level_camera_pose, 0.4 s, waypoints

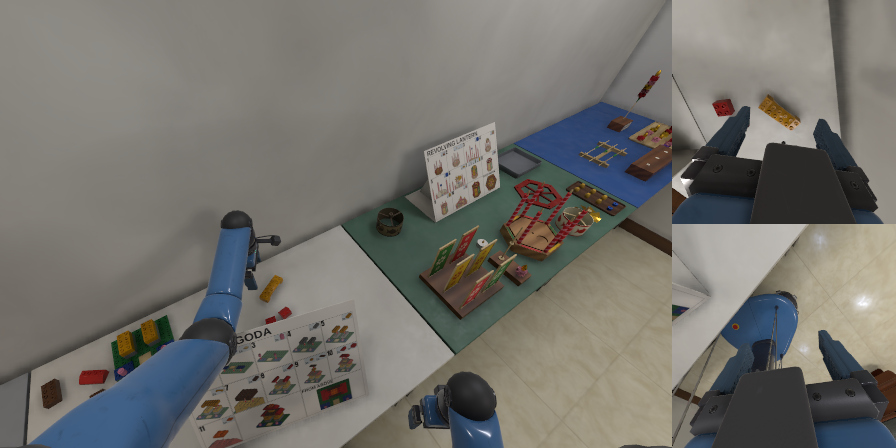R 221 774 122, 0 100 0, 100 0 -3, 94. L -259 784 520, 0 100 0, -8 0 100, 92. Base. Camera 894, 0 73 68, 100 0 0
R555693281500600500600500497094 L435696380500600500492500600092 B500500500

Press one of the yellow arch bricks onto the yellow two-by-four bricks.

L445709381500600500541500591092
